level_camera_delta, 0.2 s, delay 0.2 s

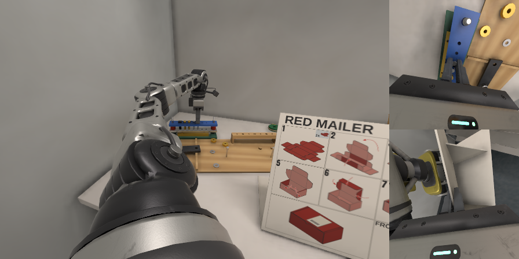R 224 231 -140, -54 81 20, 83 49 25, 3. L 16 312 663, -1 100 0, 0 0 -100, 10. Base. Head 74 29. Camera 405, 0 48 88, 100 0 0

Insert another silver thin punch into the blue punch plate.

R500499500500500501497 L500500500500500500514 B500500500
